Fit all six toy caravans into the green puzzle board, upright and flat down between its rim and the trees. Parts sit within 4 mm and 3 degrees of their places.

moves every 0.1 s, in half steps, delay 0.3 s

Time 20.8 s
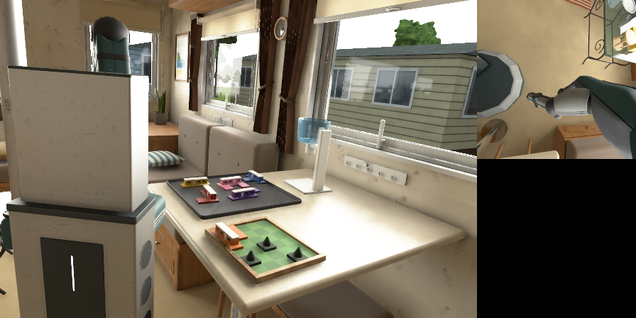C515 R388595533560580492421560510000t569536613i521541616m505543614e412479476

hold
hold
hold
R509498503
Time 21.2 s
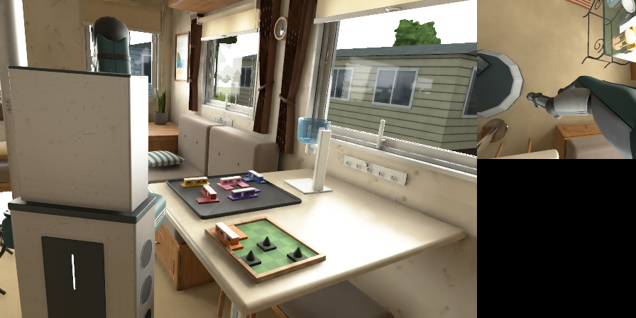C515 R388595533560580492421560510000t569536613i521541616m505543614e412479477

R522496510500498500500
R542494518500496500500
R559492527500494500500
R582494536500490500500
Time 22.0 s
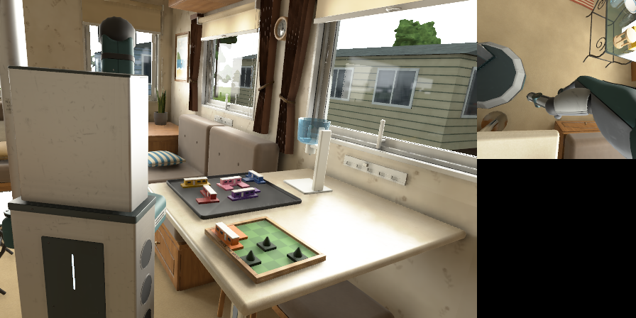C515 R403593540560580495420560506000t569536613i521541616m505543614e416479479

R616498552500482500500
R618500551500482500500
R618500550502482499500
R613500549502480499500
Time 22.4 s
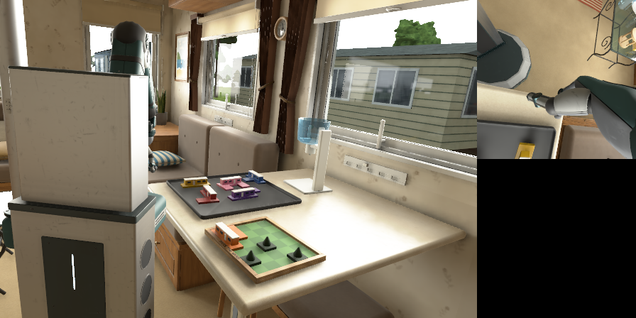C515 R427593551560580501420560498000t569536613i521541616m505543614e423480484

R608500546502480499500
R591506539500482500500
R571514531500486500500
R547522522502490499500
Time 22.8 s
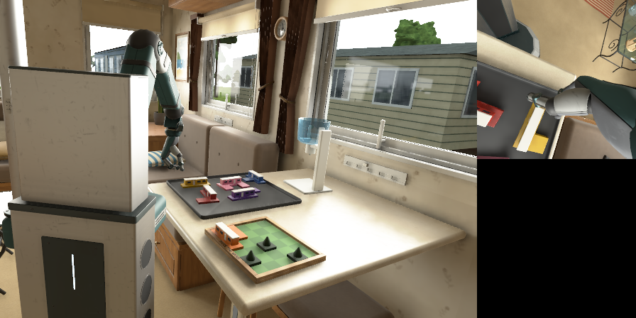C515 R450593562559580509421560487000t569536613i521541616m505543614e431484491

R530526513502494499500
R512522504
R503514501
R500508500
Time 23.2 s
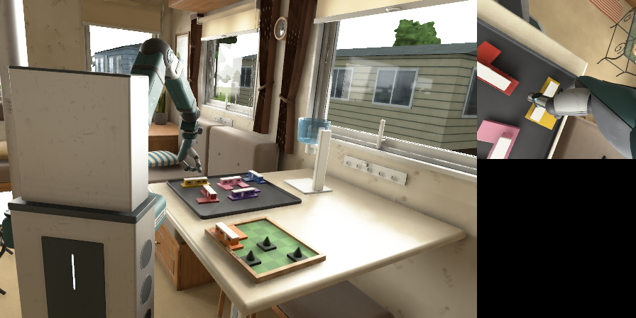C515 R464597568558580515423560480000t569536613i521541616m505543614e437489497

hold
hold
hold
hold
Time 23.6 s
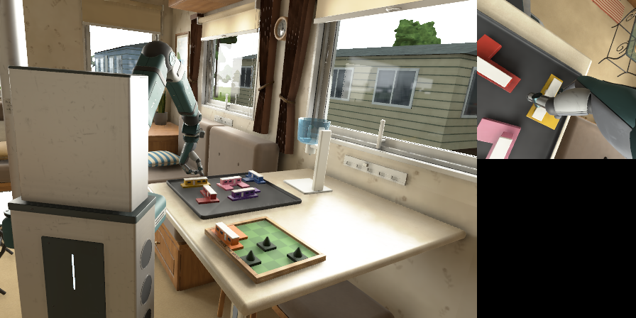C515 R465600569558580515423560480000t569536613i521541616m505543614e438490499

R498500501
R497502503
R495506504
R495514504500502500500
R495522504
R497528503
R498526501
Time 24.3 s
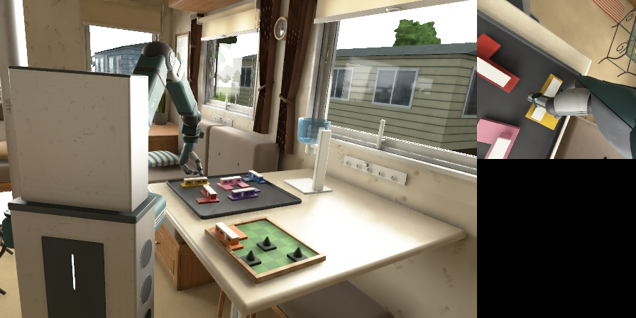C515 R464600569558580515423560480000t569536613i521541616m505543614e438490500

R499520498
R501512497
R501506497
R501502497
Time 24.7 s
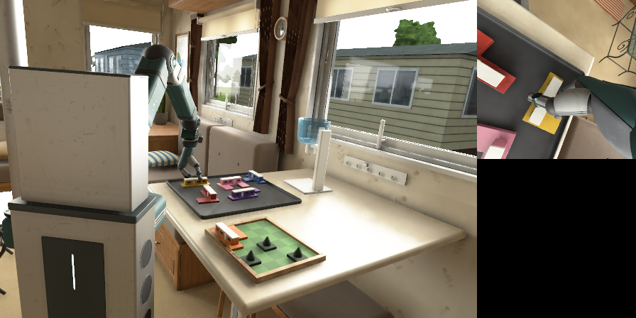C515 R463605570558580515423560480000t569536613i521541616m505543614e439493502

hold
hold
hold
Rt493508501
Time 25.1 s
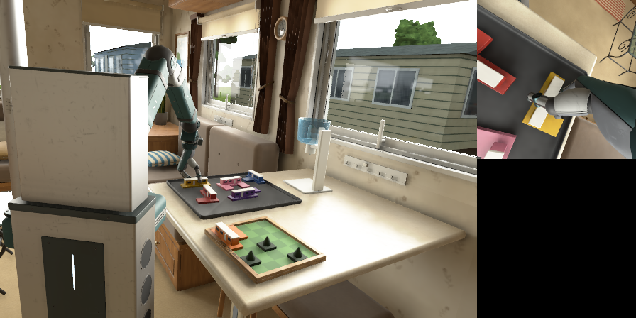C515 R464607569558580515423560480000t569536613i521541616m505543614e439493503

hold
Rt493508501
Rt493508500
Rt493508500
Rt493506500
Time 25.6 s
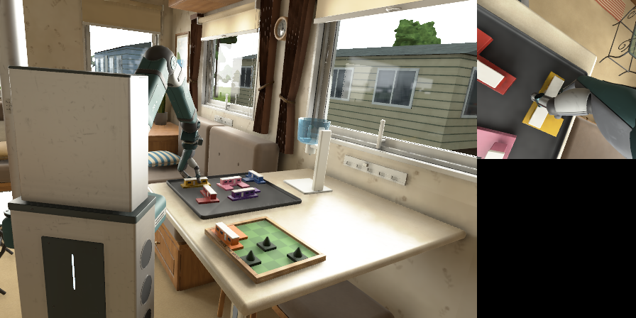C515 R464607569558580515423560480000t563542614i521541616m505543614e439493503

hold
Rt495503501
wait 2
R498494501
R498484501
R500468500
R502456499500502500500
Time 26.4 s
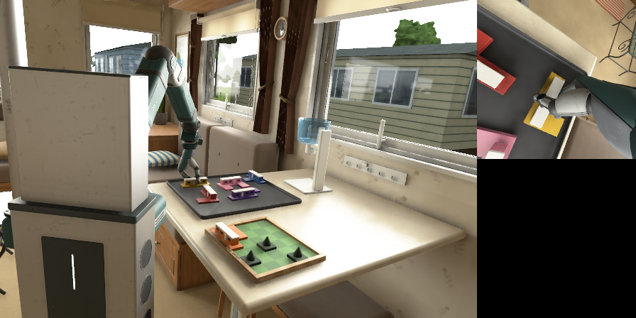C515 R464607569558580515423560480000t560544615i521541616m505543614e439493503

R506446492500508500500
R511444482500514500500
R520452464500526500500
R527468449500536500500
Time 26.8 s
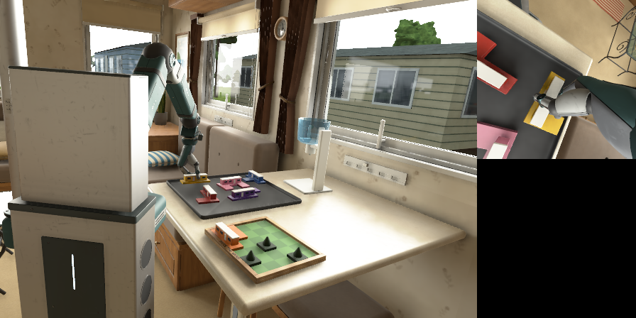C515 R463601569558580515422560481000t560544615i521542617m505543614e438491500

R536482436500550500500
R542492423498560501500
R548498415498568501500
R549500412500572500500
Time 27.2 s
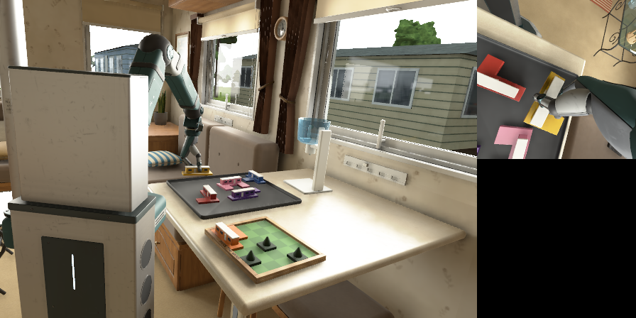C515 R467592562560580505420560495000t560544615i521542617m505543614e438486492

R550500414500572500500
R551500413500574500500
R551500412498576501500
R553500411498578501500
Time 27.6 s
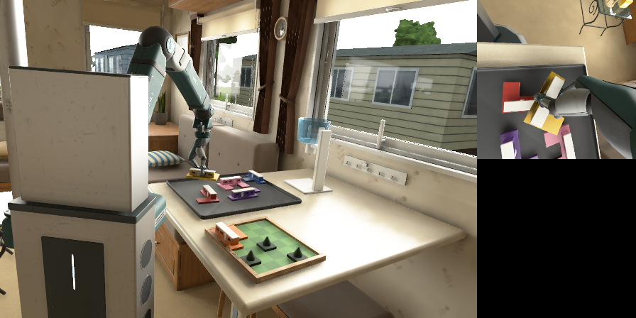C515 R477591544555580477426560531000t560544615i521542617m505543614e441482484

R553498411500580500500
R555500410500582500500
R555498410500582500500
R554500408500584500500
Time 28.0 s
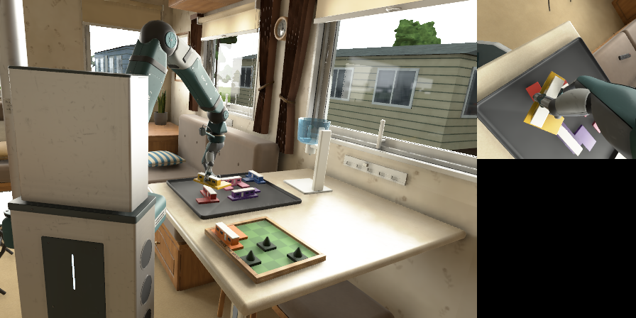C515 R487591525535580451453560565000t560544615i521542617m505543614e444479475

R555500406500584500500
R555500404500586500500
R555498404500586500500
R555498404500586500500
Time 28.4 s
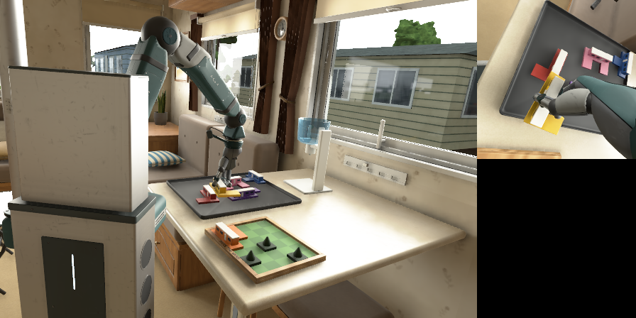C515 R497591506501580440498560580000t560544615i521542617m505543614e448478468

R555498404500584500500
R550500408500580500500
R541502419500568500500
R535506434499556498500
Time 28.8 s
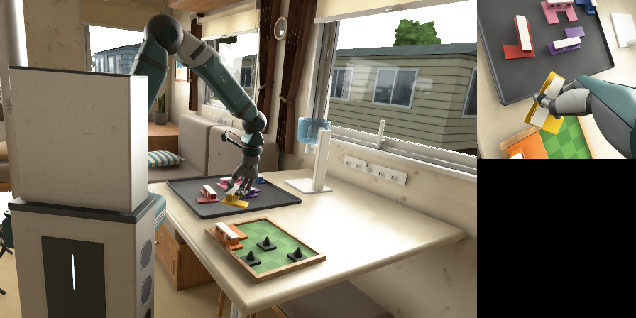C515 R508591486465580451546560565000t560544615i521542617m505543614e452478461

R525512456499538498500
R515516474500522500500
R506516487
R503512497
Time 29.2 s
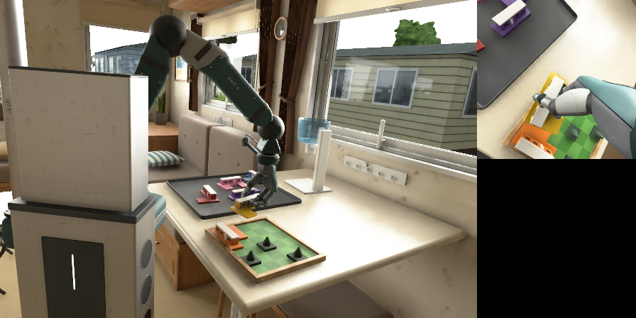C515 R516591470445580474572560534000t560544615i521542617m505543614e456479456

R500506500
R499502503499500498500
hold
R500500500
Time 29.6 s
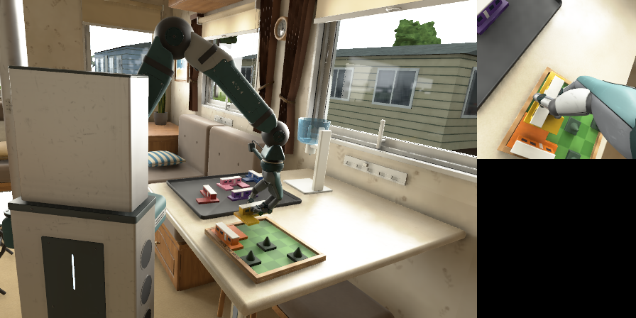C515 R518594467443580480575561527000t560544615i521542617m505543614e459480455

hold
hold
hold
R501502502
R503508501
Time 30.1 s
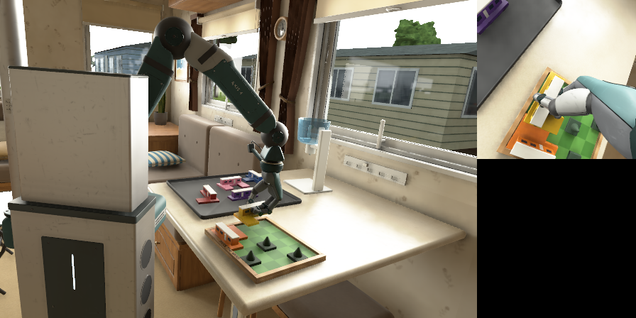C515 R518595467444580480575560527000t560544615i521542617m505543614e459480455

R504522501500502500500
R506530500
R504528501
R501520502
R498514501
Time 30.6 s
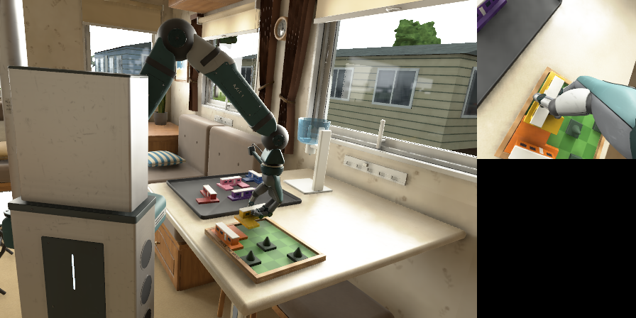C515 R519598467443580480575560526000t560544615i521542617m505543614e461481455

R500510500
R500508500
R500506500
R500506500
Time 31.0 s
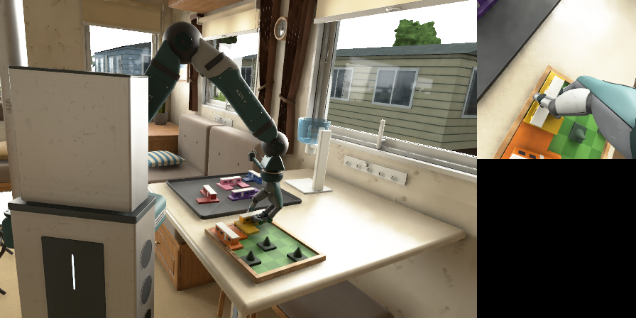C515 R519602467443580480575560526000t560544615i521542617m505543614e464482456

R500508500
R499506503
R497504505
hold
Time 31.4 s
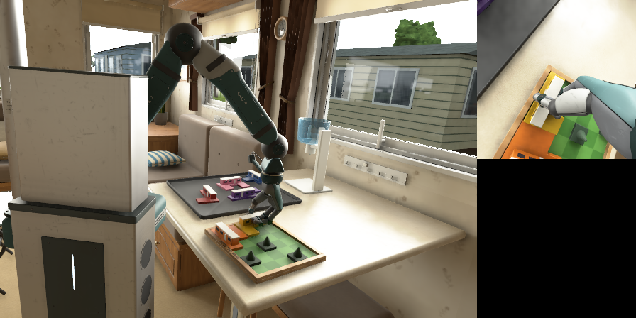C515 R519603467443580480576560526000t560544615i521542617m505543614e465483456

R501502502
R500504500500502500500
hold
hold
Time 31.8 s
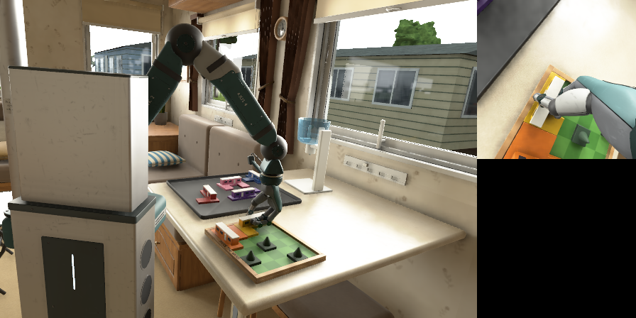C515 R519604468443580480576560526000t560545615i521542617m505543614e466483456

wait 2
Rt504495499
hold
R500500500t505495499
Rt504494500
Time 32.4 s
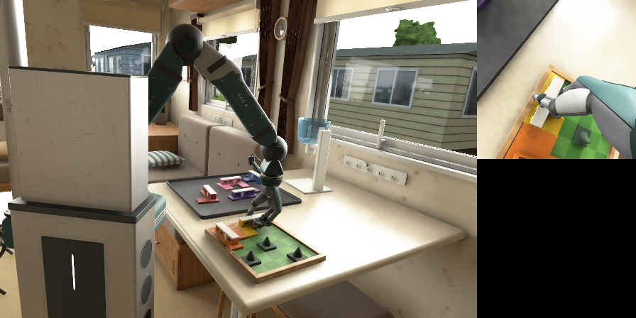C515 R519605468443580481576560526000t560545615i521542616m505543614e466483456

Rt504495500
Rt504497499
Rt504499498
Rt504500498
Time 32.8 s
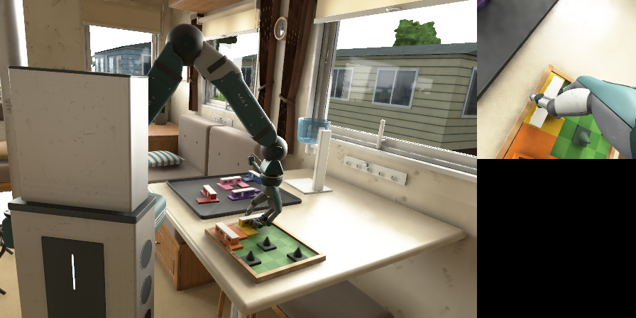C515 R519605468443580481576560526000t565539614i521541616m505543614e466483456

Rt504501497
Rt504501497
Rt504501497
hold
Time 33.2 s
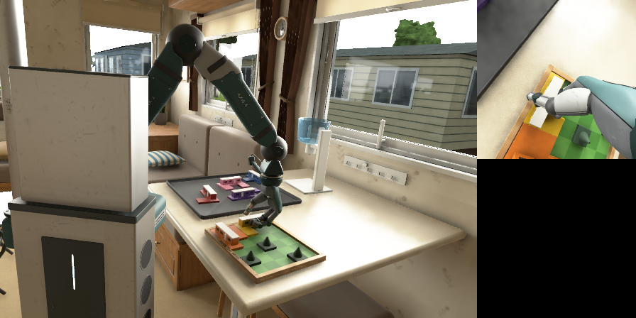C515 R519605468443580481576560526000t570536612i521541616m505543614e466483456

hold
R501500497
R502498493
R501488496500502500500
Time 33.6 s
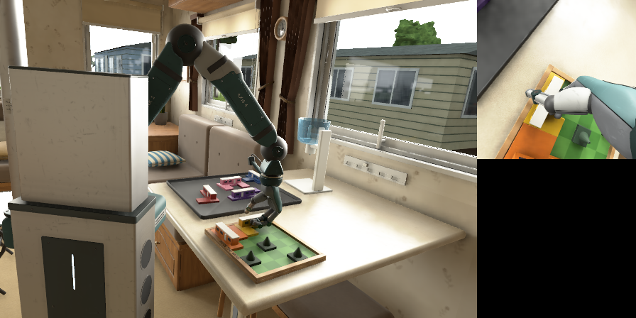C515 R519605468443580481576560526000t575537609i521541616m505543614e466483456

R500476500t498500502
R498464513500500500500t496499503
R496456527500498500500t495499503
R492458551500496500500t496499502
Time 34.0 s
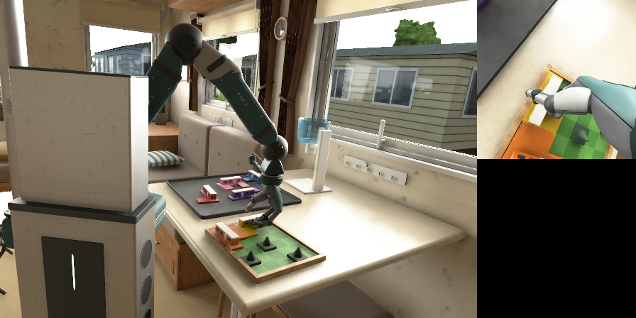C515 R519603467443580481576560525000t575537608i521541616m505543614e465483456

R488464573501494502500
R486478597501492502500
R483488613500492500500
R480496625500492500500
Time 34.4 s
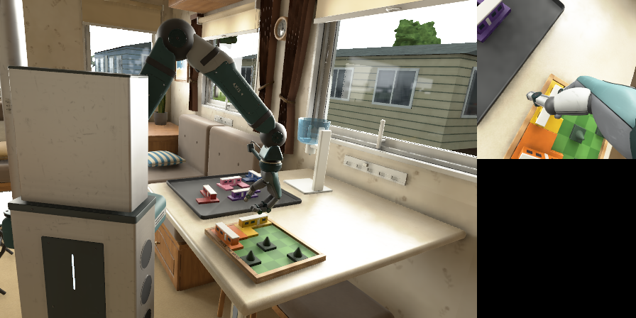C515 R517595475444580480576560527000t570536612i521541616m505543614e460480457

R481500628500494500500
R482502630500496500500
R479502629500496500500
R479500629
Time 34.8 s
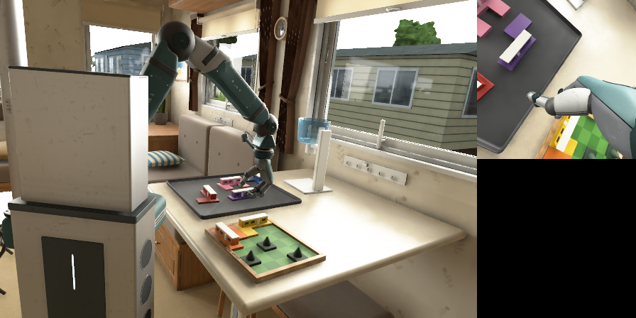C515 R514592498445580477573560531000t570536612i521541616m505543614e459481465

R481500628
R481502628
R481502628
R481502626502504499500
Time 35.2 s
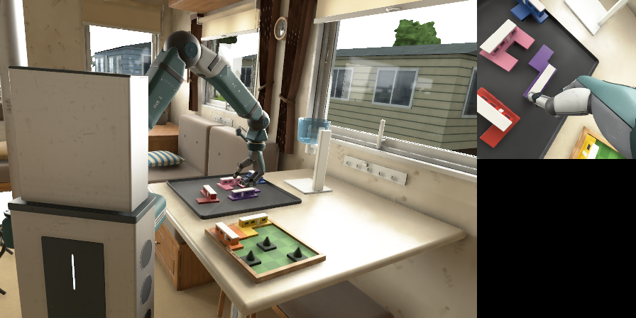C515 R509592525445580475572561533000t570536612i521541616m505543614e460485476

R482502618502506499500
R485508600500506500500
R490516577500506500500
R494524552
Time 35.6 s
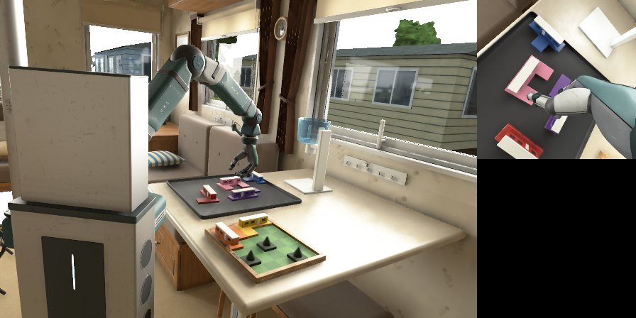C515 R504593551445580476573560532000t570536612i521541616m505543614e462492489

R496528531
R499524515
R499516504
hold
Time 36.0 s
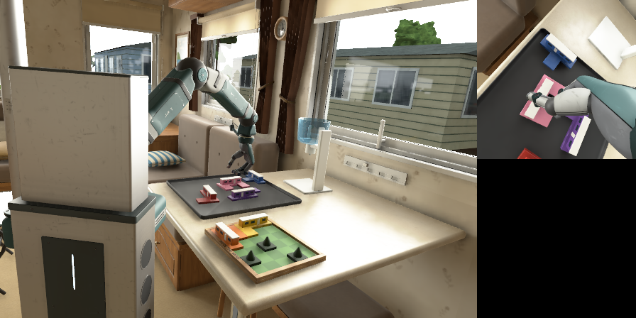C515 R502596565444579477574561529000t570536612i521541616m505543614e463500500

hold
hold
hold
hold
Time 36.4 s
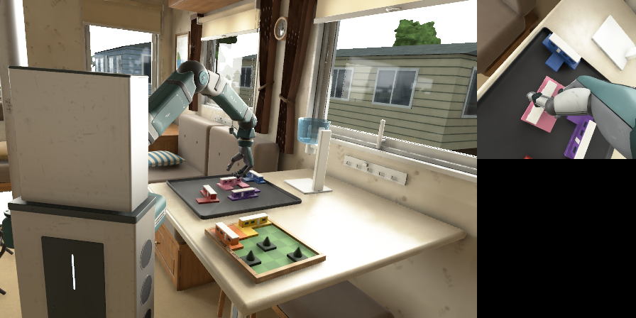C515 R502599567444580477574560530000t570536612i521541616m505543614e464502501

R498504501500502500500t501500500
R498510501
R496522499
R497530499502500499500
R498530501
R501526502
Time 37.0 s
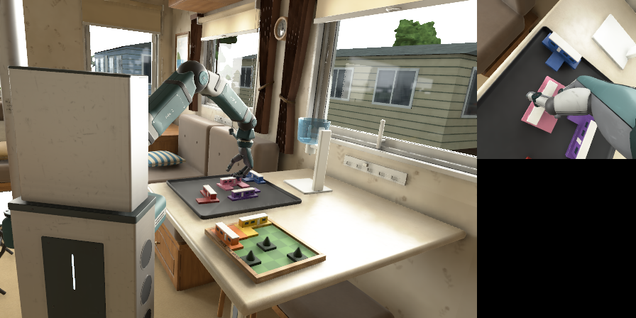C515 R502600567444580478574560529000t570536612i521541616m505543614e464502502

R499518503
R499508503
hold
hold
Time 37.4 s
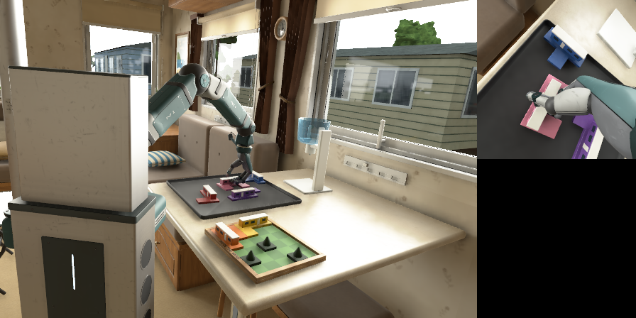C515 R501607567444580478575560529000t571536612i521541616m505543614e465504503

R500500500t493507502
Rt493508501
Rt493508501
Rt493508500
Rt493508500
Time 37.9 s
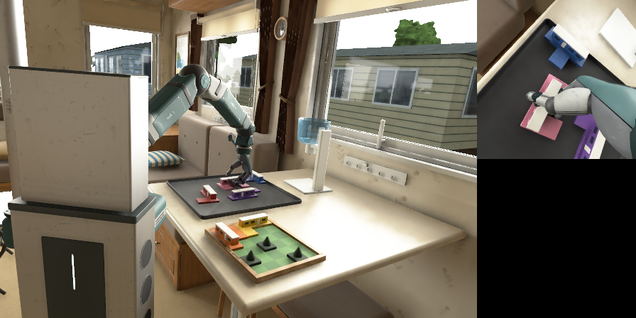C515 R501607567444580478575560529000t569537613i521541616m505543614e465505503

Rt493508500
Rt493508499
hold
Rt495504500
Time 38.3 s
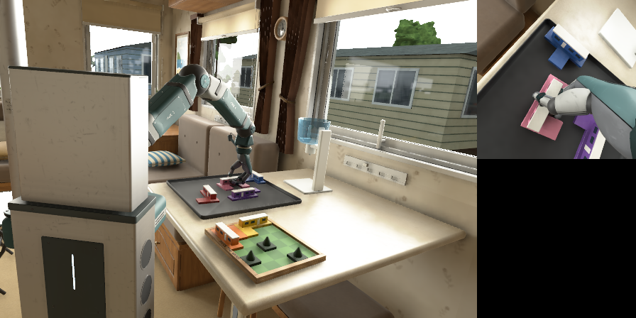C515 R501607567444580478575560529000t561545614i521541616m505543614e465505503

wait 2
R500496500
R500486500
R500472500
R500458500
R502448493500502500500
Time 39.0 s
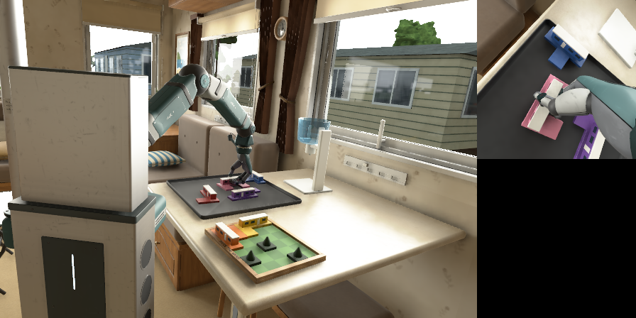C515 R501606567444580478575560529000t561546613i521542617m505543614e465504503

R504444482500506500500
R510452461500514500500
R518466439500522500500
R524480414500532500500
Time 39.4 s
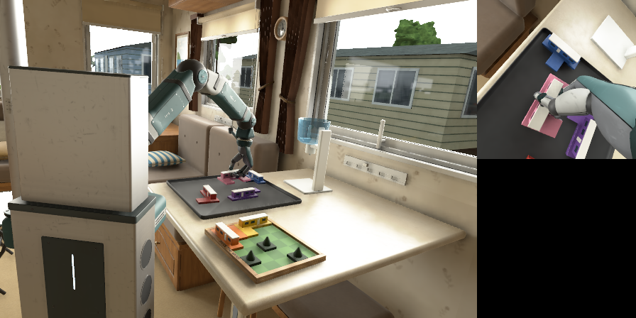C515 R501598566444580479575560529000t560546614i521542617m505543614e463501501

R528490394498540501500
R532496380498544501500
R533500375500548500500
R534500373500550500500
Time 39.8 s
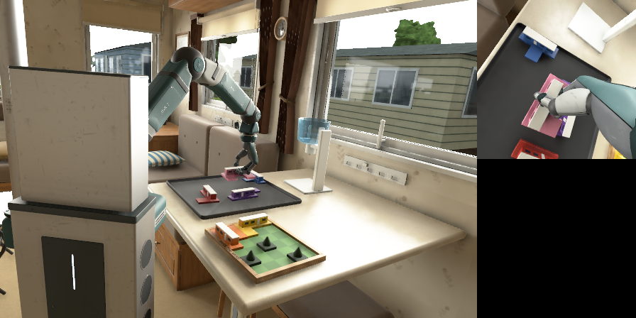C515 R505591552441580490579560514000t560546614i521542617m505543614e462493492

R531500372500552500500
R531500372500554500500
R531500372500554500500
R533500371501556502500
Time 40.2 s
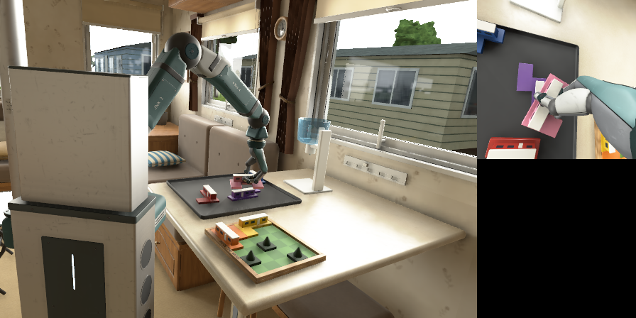C515 R513591527441580511579560486000t560546614i521542617m505543614e461486478

R531500372501556502500
R531500370500558500500
R529500372500558500500
R529500377500556500500
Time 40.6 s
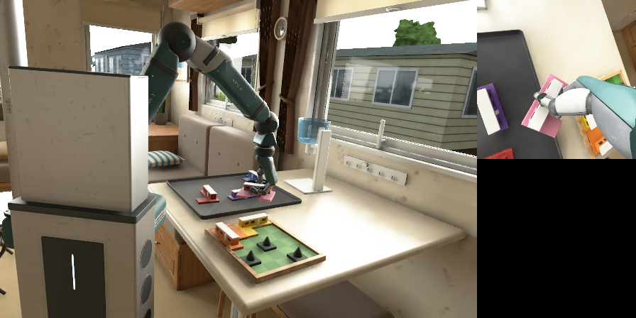C515 R520591502450580533567560456000t560546614i521542617m505543614e459481465

R529500385500552500500
R523504404500544500500
R519508422500534500500
R513514449500522500500
